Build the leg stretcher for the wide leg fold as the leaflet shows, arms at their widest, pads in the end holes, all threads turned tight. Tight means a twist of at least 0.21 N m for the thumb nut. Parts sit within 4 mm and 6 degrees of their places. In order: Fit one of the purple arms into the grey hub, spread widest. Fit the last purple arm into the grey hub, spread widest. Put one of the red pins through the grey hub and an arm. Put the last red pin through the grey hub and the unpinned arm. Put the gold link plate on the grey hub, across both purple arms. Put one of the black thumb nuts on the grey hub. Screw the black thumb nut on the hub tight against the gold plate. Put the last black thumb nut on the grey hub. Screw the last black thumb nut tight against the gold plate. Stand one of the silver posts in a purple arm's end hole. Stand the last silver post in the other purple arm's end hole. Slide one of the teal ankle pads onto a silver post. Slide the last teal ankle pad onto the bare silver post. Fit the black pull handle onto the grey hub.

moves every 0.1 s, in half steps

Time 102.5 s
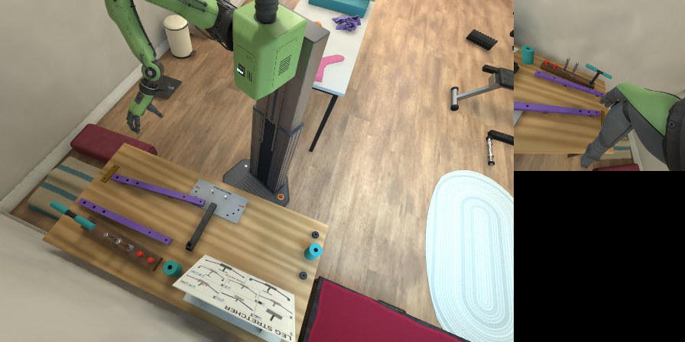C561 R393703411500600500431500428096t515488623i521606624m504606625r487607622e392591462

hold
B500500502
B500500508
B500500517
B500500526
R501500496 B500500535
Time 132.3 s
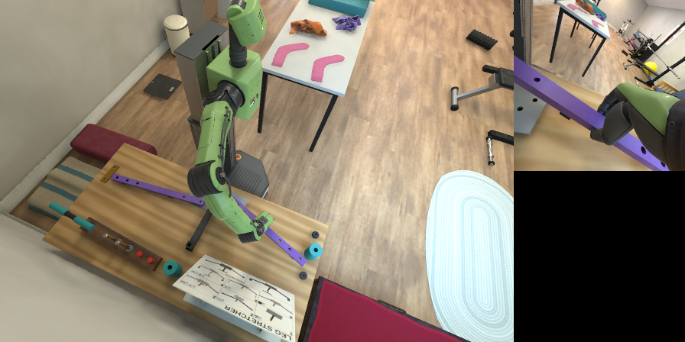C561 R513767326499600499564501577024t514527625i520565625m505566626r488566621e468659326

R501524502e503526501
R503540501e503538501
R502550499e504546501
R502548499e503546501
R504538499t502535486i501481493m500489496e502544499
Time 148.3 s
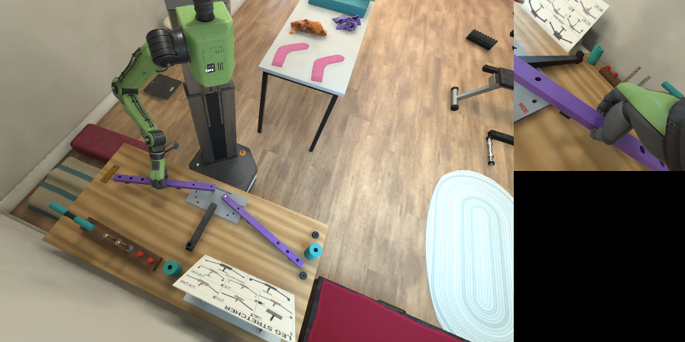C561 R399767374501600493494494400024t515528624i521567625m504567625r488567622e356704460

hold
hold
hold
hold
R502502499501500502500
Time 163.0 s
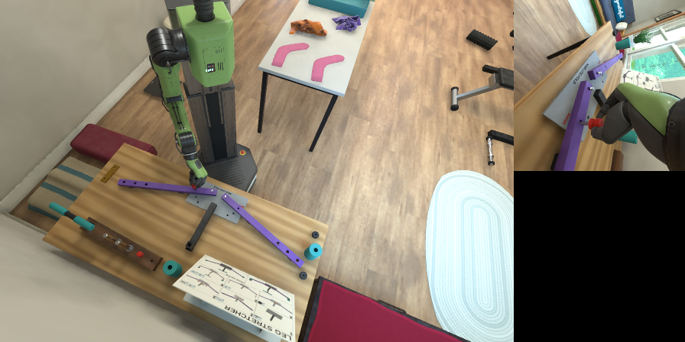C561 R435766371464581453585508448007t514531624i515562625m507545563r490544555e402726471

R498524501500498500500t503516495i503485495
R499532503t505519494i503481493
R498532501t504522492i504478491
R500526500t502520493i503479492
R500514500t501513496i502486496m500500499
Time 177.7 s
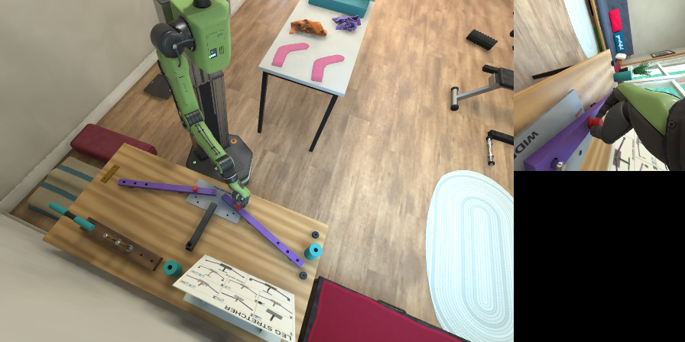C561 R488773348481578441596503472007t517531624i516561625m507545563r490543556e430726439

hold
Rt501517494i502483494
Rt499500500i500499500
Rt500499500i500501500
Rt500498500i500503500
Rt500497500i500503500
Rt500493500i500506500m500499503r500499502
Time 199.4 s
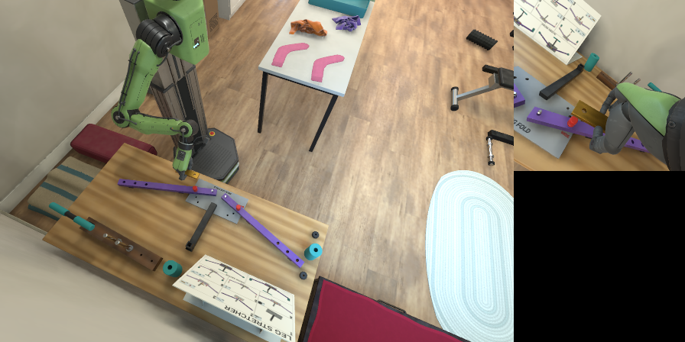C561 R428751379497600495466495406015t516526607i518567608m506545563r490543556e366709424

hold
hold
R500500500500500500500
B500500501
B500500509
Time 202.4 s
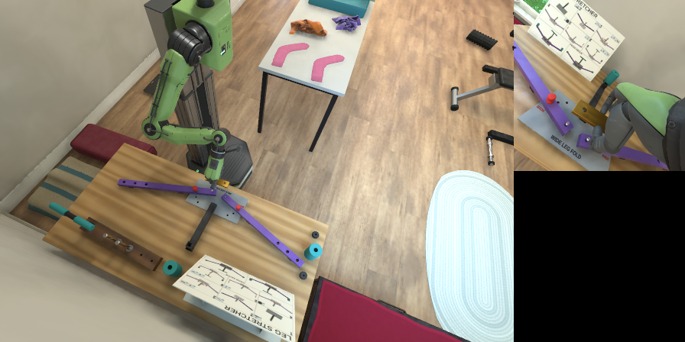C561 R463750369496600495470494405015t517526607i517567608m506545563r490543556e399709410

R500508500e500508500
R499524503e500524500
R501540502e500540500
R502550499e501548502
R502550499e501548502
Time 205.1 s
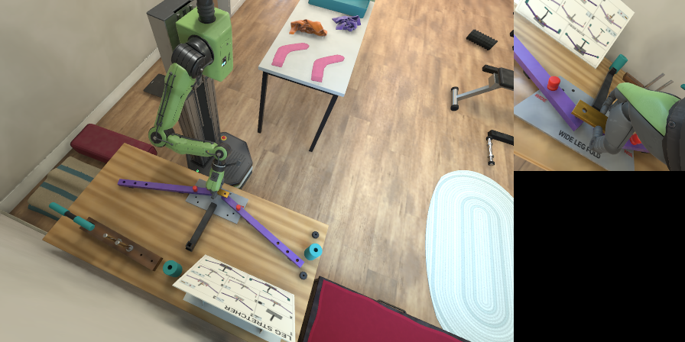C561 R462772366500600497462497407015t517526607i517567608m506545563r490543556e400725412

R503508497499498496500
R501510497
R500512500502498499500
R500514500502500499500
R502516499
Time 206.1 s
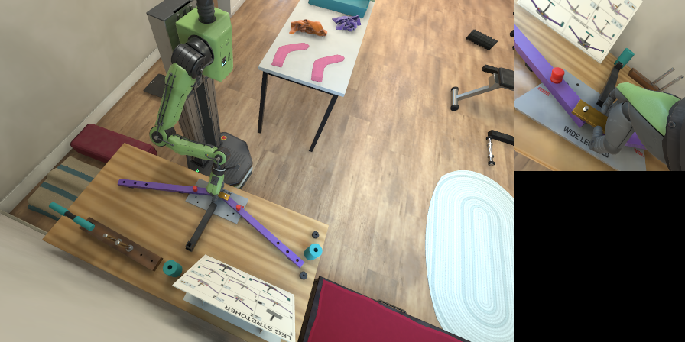C561 R463779365502600500463500407015t517526607i517567608m506545563r490543556e400726414

hold
hold
R500500500t500502499i501496499
Rt501500500i500499500
Rt500498500i500502500
Rt499497501i499503500
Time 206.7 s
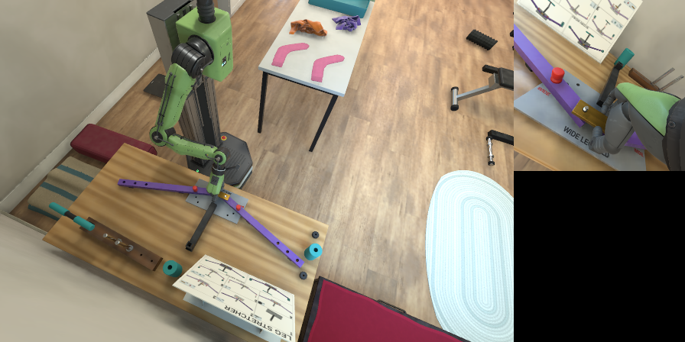C561 R463779365502600499463500407016t517525607i517568608m506545563r490543556e400726414

Rt499496500i500504500
Rt499494500i499506500m500499503r500499502
Rt500496499m500499506r500498506
Rr500497507
Rm500500506r500498506
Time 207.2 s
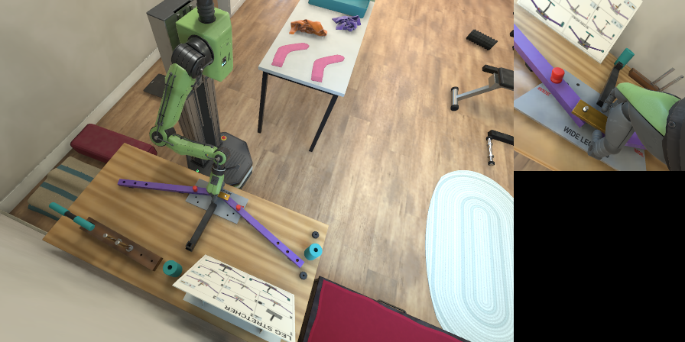C561 R463779365502600499463500407025t516519606i516574608m506544569r490540562e400726414

Rm500500505r500499504
R500490500498500501500m500500504r500500503
R500474500496500501500m500500503
R501462502494500502500
R501458502494500502500
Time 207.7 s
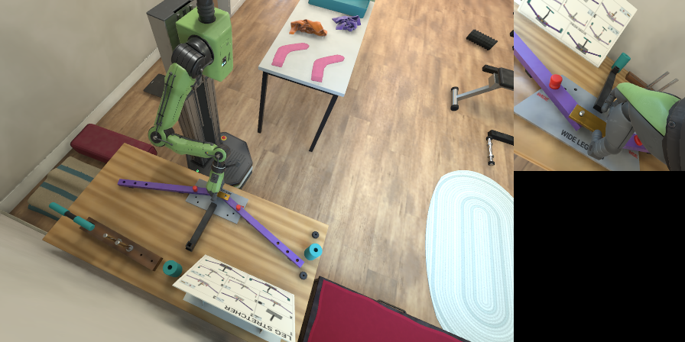C561 R463774365502600497463498407025t516519606i516575608m506544574r490540566e400725413

R501468502
R500484500498500501500
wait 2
R500500500
Rt500500502i500501502m500500501
Rt501496509i500507510m499501512
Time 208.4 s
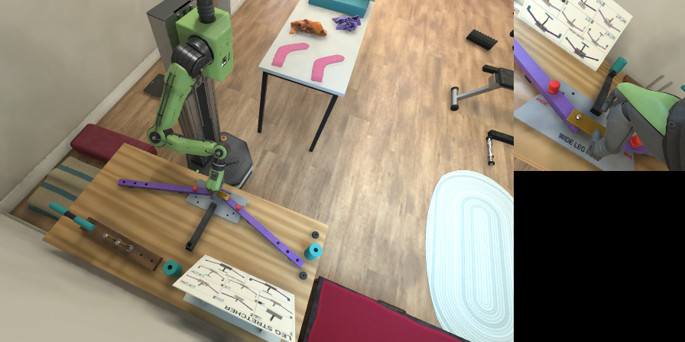C561 R463770365501600495463496407026t516519607i516575609m506544575r490540566e399724411

Rt503486515i501519516m499514534
Rt499475515i505526513m499536546
Rt498474508i507521506m501557537
Rt499483502i503508501m501543517
Rt499494499i503504499m501526502
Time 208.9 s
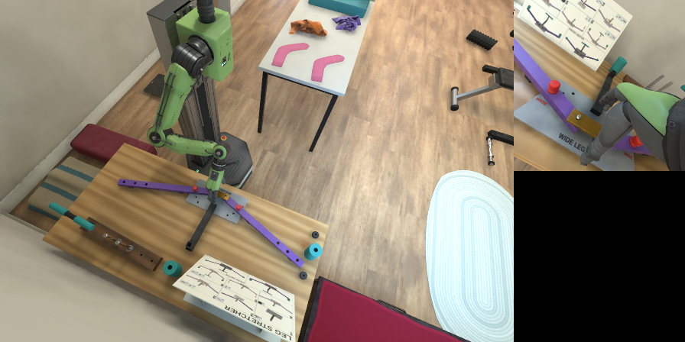C561 R463770365501600495463496407096t516489624i521604625m506597626r490540566e399724411

Rt499497499m501512499
hold
Ri501501500
hold
hold
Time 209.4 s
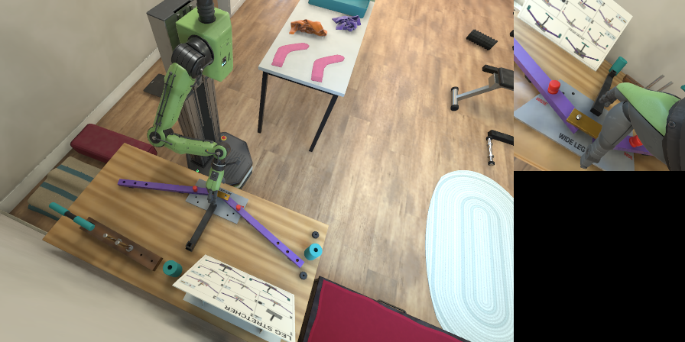C561 R463770365501600495463496407096t515487623i524606624m507606625r490540566e399724411

hold
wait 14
R499498498498498501500t500503501i500499500m500498500
R499492485494486500500t500514501i500491501m500490500
R498484469487472500500t500517501i500487501m500487500
R496476451480454503500i500486500m500487500
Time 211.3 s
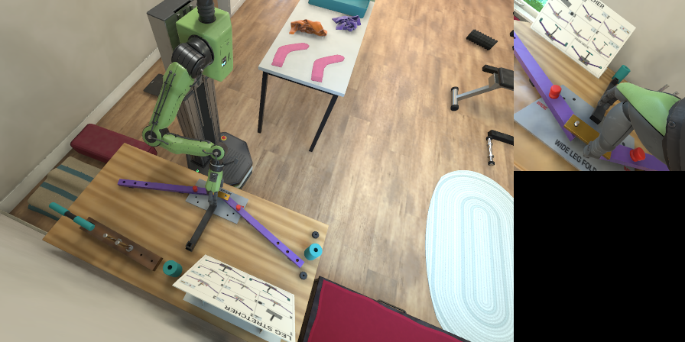C561 R462768361502599489476490403078t515502624i523595625m507595625r490540566e396720409

R494474439477440508500t500512500i500488500m500487500
R495480434480434511500t500512500i500488500m500488500
R495490436484434516500t500507500i500493500m500489500
R496496438490434520500t500505500i500495500m500495500
R495502442495434523500t499500500i500499500m499500500
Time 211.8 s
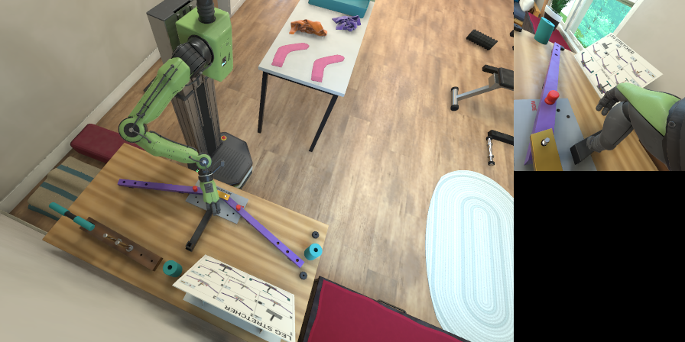C561 R461765343499597475536477410052t515513624i523582625m507580625r490540566e387691392

R495506447499436523500t500507500i500496500m500498500r500500499
R492508450502438525500t500502500r500500501
R488510453506440523500t501507500i500496500m500496500r500501500
R484510459507444521500t500498500i500499500m500499500r500500501
R477510463510450516500
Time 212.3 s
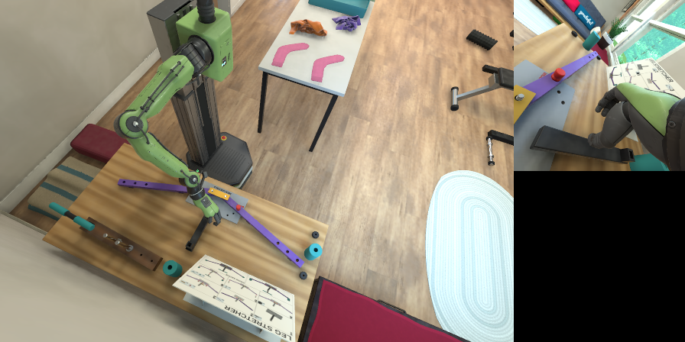C561 R457767331492597476581492441045t515518624i523578625m506578625r490540566e396669380

R471506470514456510500
R462504475518464504500
R453500480520470497500
R440498486520478491500
R426496493521486489500
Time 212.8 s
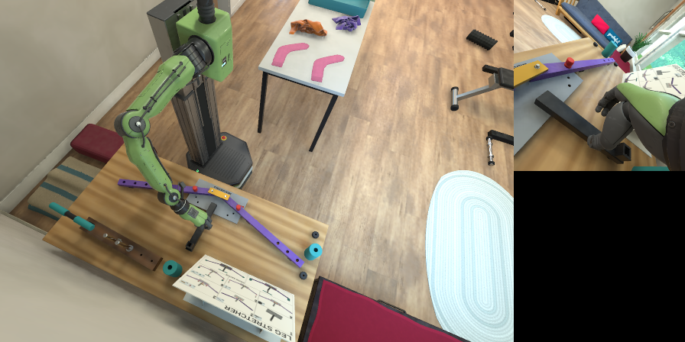C561 R445768326498600490594498466048t515515624i523578625m506578625r490540566e399667379

R411492499522492484500
R399488502521494482500
R390486506519498481500
R385482509515502482500
R392482511512504485500
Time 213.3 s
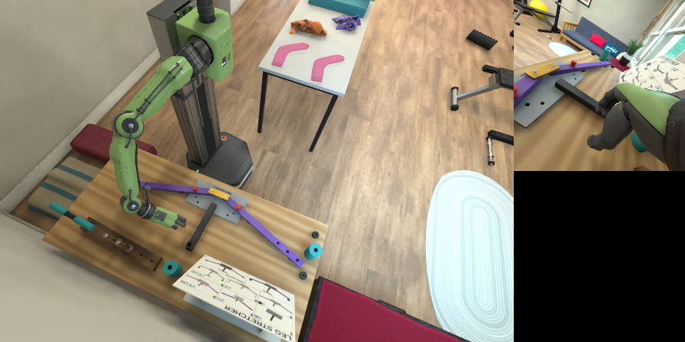C561 R418764327514599507594489467048t515515624i523578625m506578625r490540566e390675385

R409484512507504489500
R433486508502504493500
R453490505500504494500
R476494504
hold
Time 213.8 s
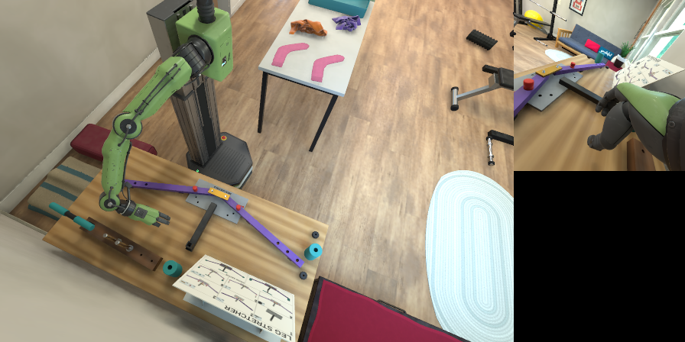C561 R405762328520598508592484464048t515515624i523578625m506578625r490540566e386681389

hold
hold
hold
hold
B504500501
B511500503
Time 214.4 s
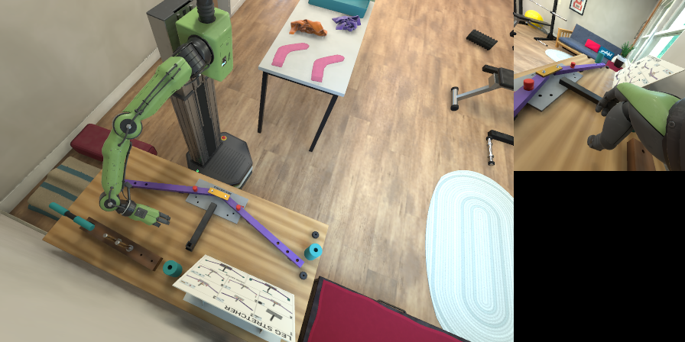C561 R405762328520598508592484464048t515515624i523578625m506578625r490540566e387680388

B520500506
B529500509
B537500512
B544501514
B550501516
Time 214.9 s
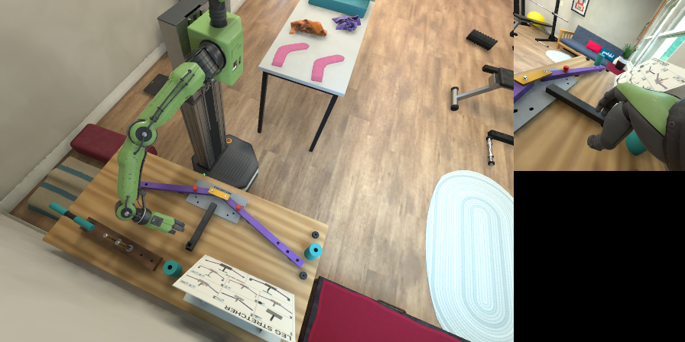C561 R425762320519598508593484467048t515515624i523578625m506578625r490540566e404680379

B557501516
B562501516
B566501519
B569501520
B572502521
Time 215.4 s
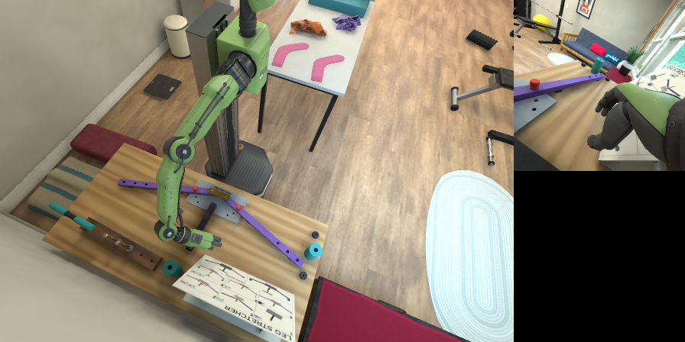C561 R465762304519598510595484473048t515515624i523578625m506578625r490540566e441680362

R503500501 B574502522
B575502521
B574501520
B572501520
B569501520
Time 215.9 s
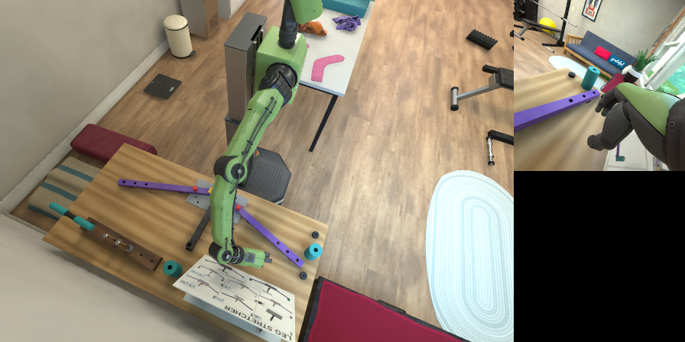C561 R511762291518598511597485480048t515515624i523578625m506578625r490540566e486680345

B566501520
B562501519
R498498501 B557501517
B551501515
B544501512
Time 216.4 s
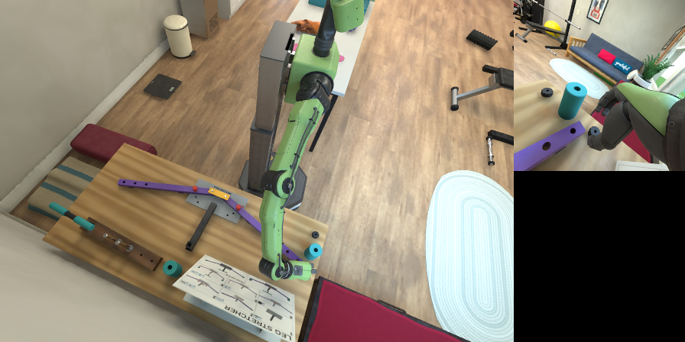C561 R557762280517598512598485487048t515515624i523578625m506578625r490540566e524680334

B537501510
B529501508
B521500505
B513500502
hold
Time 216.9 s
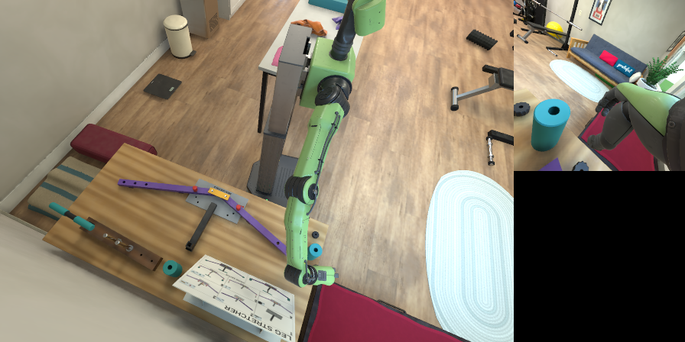C561 R575762277517598513598485489048t515515624i523578625m506578625r490540566e541680330

hold
hold
hold
hold
hold
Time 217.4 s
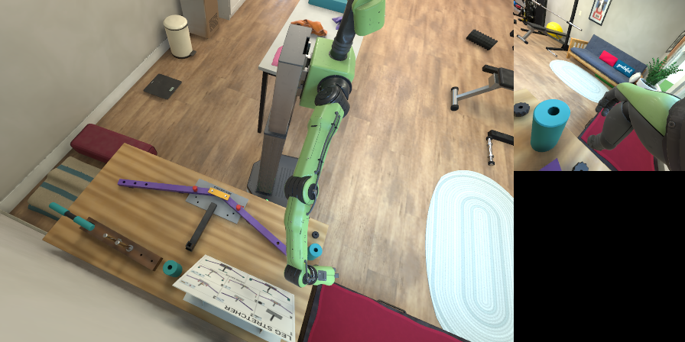C561 R575762277517598513598484489048t515515624i523578625m506578625r490540566e541680330

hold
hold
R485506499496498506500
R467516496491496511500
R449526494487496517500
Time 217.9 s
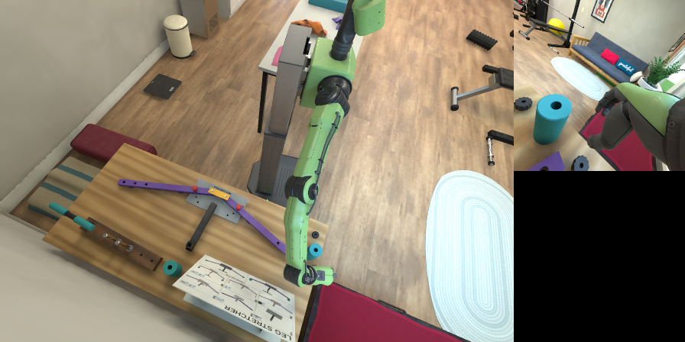C561 R572763276513599510599488491048t515515624i523578625m506578625r490540566e541680330

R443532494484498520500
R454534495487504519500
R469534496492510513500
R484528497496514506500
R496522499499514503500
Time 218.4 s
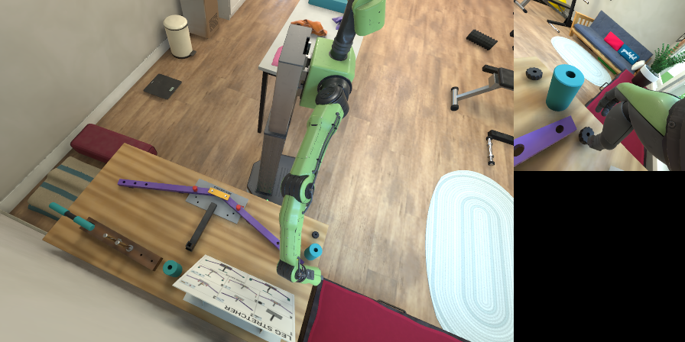C561 R561771275500600500599500487048t515515624i523578625m506578625r490540566e538680332

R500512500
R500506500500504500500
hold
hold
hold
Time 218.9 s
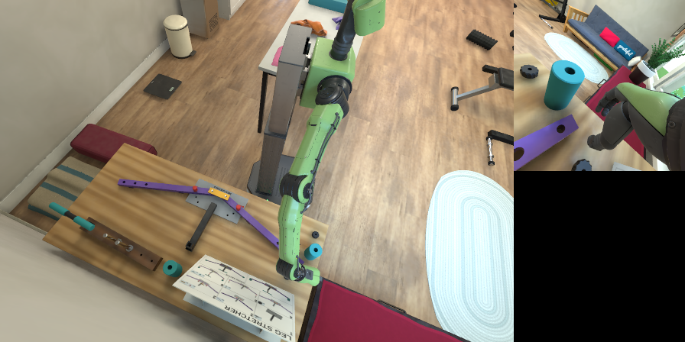C561 R561773275500600500598500482048t515515624i523578625m506578625r490540566e537681332

R477490499500498500500
R449482498
R430482498
R430488500500504500500
R454506501500510500500
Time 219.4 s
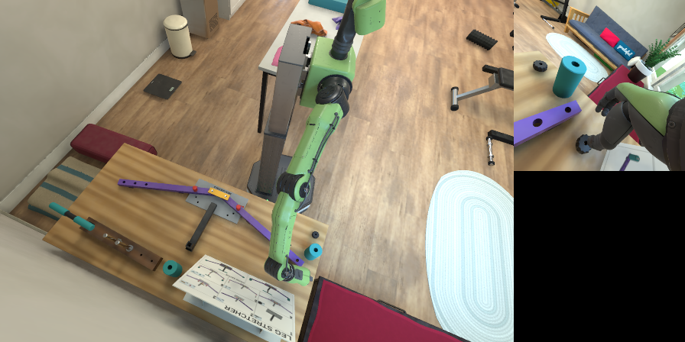C561 R549770274500600500598500482048t515515624i523578625m506578625r490540566e535683334

R481520500500516500500
R497520499
R502508499500504500500
R502500499500502500500
R500498500
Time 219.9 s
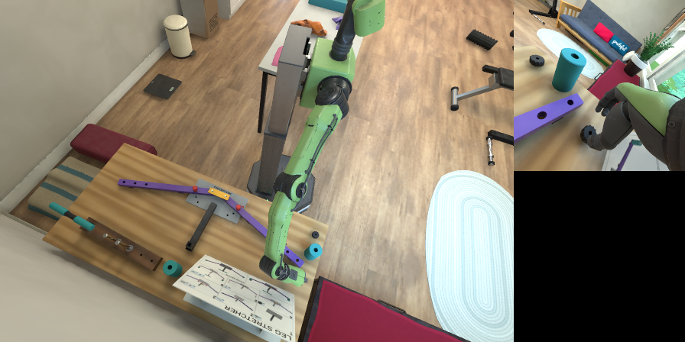C561 R547773274500600500597500475048t515515624i523578625m506578625r490540566e533685335

hold
hold
hold
R494510500501508502500
R485520501501518502500
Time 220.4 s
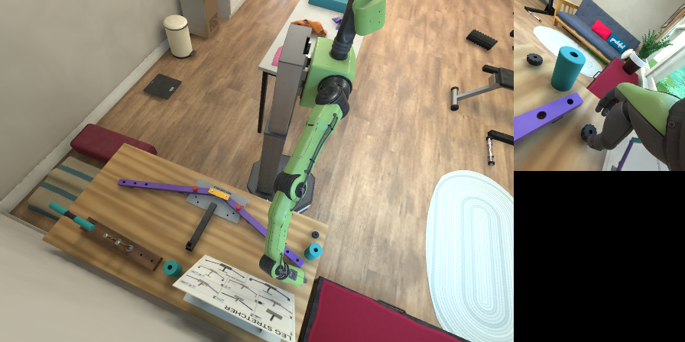C561 R546775274499600500596501470048t515515624i523578625m506578625r490540566e533685335

R484528503502522499500
R490530501500522500500
R496530499500522500500
R499526498500518500500
R500514500500510500500
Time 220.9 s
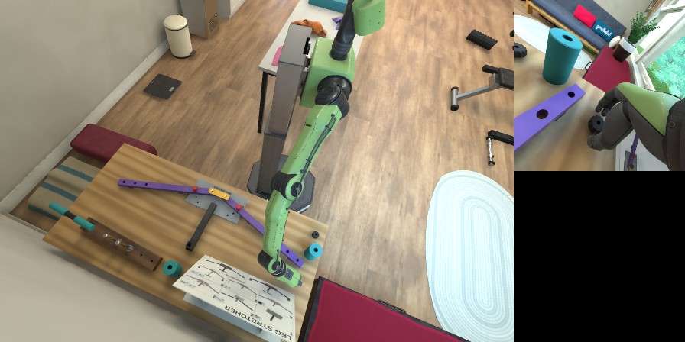C561 R544782274500600501589500454048t515515624i523578625m506578625r490540566e531689338

R500506500500504500500
hold
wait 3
Rt500505500i500495500m500495500
hold
hold
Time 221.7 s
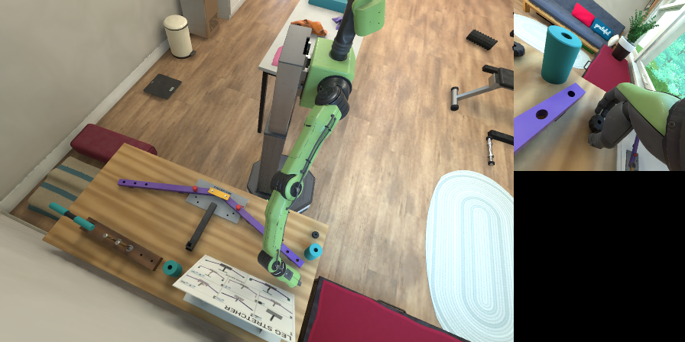C561 R544782274500600501588500453040t515519624i523574625m506574625r490540566e531690338

Rt500504500i500496500m500496500
Rt500504500i500496500m500496500
Ri500496500m500496500
Rt500504500i500496500m500496500
Rt500504500i500496500m500496500
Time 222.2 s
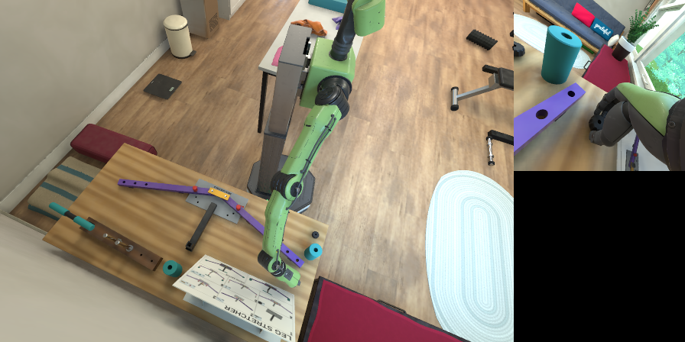C561 R544782274500600501588500453030t515524624i523568625m506568625r490540566e531690338

Rt500504500i500496500m500496500
Rt500501500i501500500m500500501
Rt501513497i500495499m500495498r500500498
Rt502526491i499489496m499489495r500500497
Rt503535486i497483494m499484492
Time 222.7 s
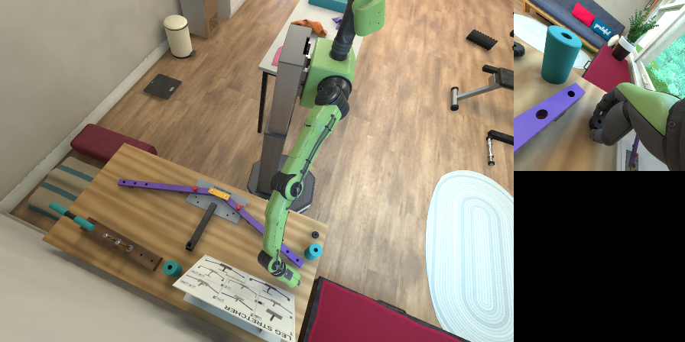C561 R544782274500600501588500453025t515527624i524567625m506567625r490540564e531690338

Rt503533487m499484493r500500497
R499490503500494500500i497482494m500483493r500500497
R499478503500484500500t504532487
R501466502500476500500r500500497
R503460501500472500500
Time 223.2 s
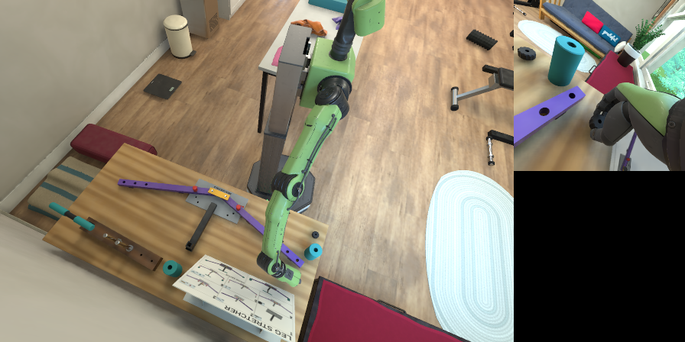C561 R544777274500600501593500464024t515527624i524566625m506567625r490540560e532688337

R521460499500472500500r500501497
R550464498500472500500
R585472496502476499500
R611486496502484499500r500501498
R620498499
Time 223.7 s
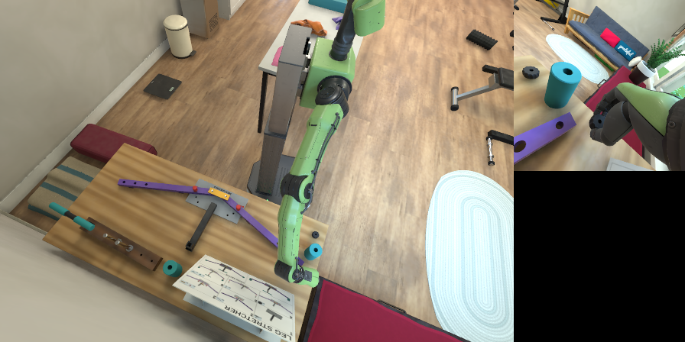C561 R563771274500600501599500484024t515527624i524566625m506567625r490542557e538681332

R621502501498500501500
R613502502494504502500r500501499
R600502502491504503500
R579502503491502503500
R556500502491500503500
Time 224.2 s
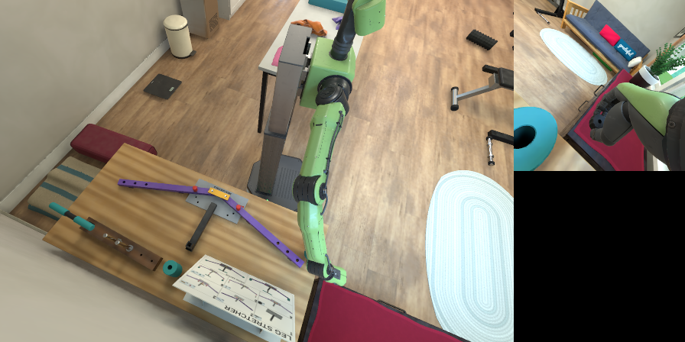C561 R588772274497600496598502482024t515527624i524566625m506567625r490543555e546674327

R534500499
R515498499496500499500
hold
hold
hold
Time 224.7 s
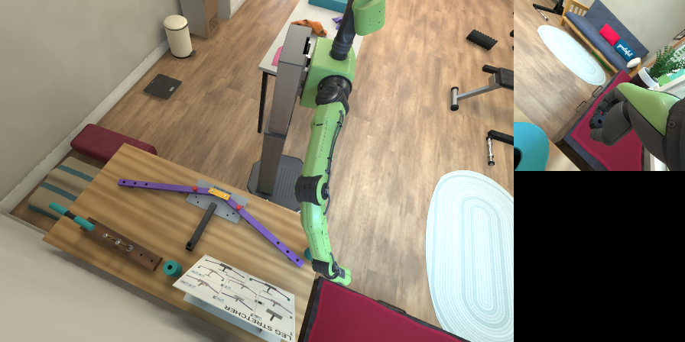C561 R591771274497600493598502481024t515527624i524566625m506567625r490543555e547673327

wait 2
R500492500e502492499
R501476502e502476499
R501458502e502460499
R499446503e504450499
R499438503e506448498
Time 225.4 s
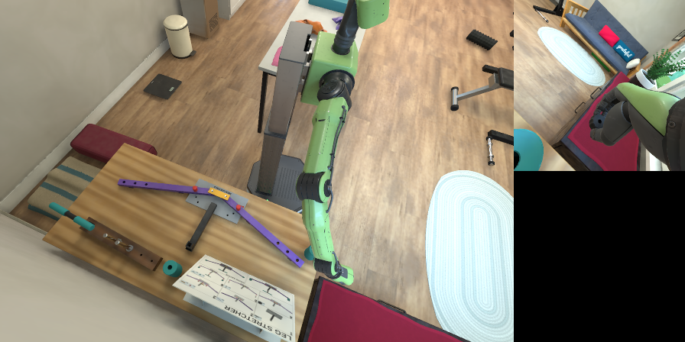C561 R591764274497600493598502482024t515527624i524566625m506567625r490543555e547666326

R499440503e506448498
R499446503e504452499
R499450504e502454499
R499454504e498454501
R499466504e494460502
